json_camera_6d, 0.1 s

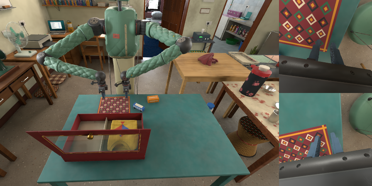R -328 28 1211, -3 79 61, -8 -61 79, 28. L -121 23 1226, -2 79 61, -8 -61 79, 27. Base. Camera 813, 3 -78 -63
{"right": {"position": [-0.328, 0.028, 1.211], "rotation": [-0.996, 0.027, -0.079, -0.079, -0.611, 0.787], "gripper": 0.028}, "left": {"position": [-0.121, 0.023, 1.226], "rotation": [-0.997, 0.032, -0.072, -0.076, -0.609, 0.789], "gripper": 0.027}, "base": [0.000, 0.000, 0.000]}

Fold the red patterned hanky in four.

{"right": {"position": [-0.328, 0.030, 1.213], "rotation": [-0.997, 0.027, -0.079, -0.079, -0.610, 0.788], "gripper": 0.028}, "left": {"position": [-0.121, 0.026, 1.229], "rotation": [-0.997, 0.032, -0.072, -0.077, -0.609, 0.789], "gripper": 0.027}, "base": [0.000, 0.000, 0.000]}
